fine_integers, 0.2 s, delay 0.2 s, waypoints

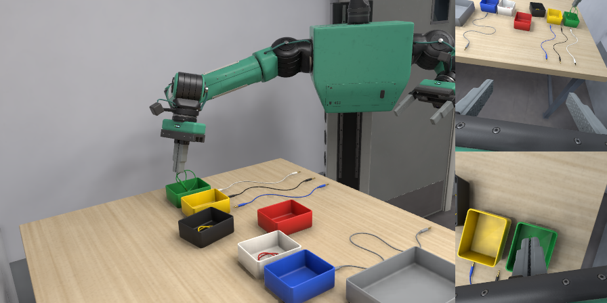R 627 -541 96, 27 -15 -95, -49 -87 0, 1. L 445 92 171, 46 -71 -54, -84 -55 0, 110. Camera 1638 -281 467, -94 -12 -31, -11 99 -6
62713,-54076,9606,29274,-7584,4610,138,44522,9235,17146,21249,-11435,11649,11000

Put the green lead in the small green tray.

62293,-53891,4345,29274,-7441,4514,0,44523,9234,17139,21240,-11431,11666,11000
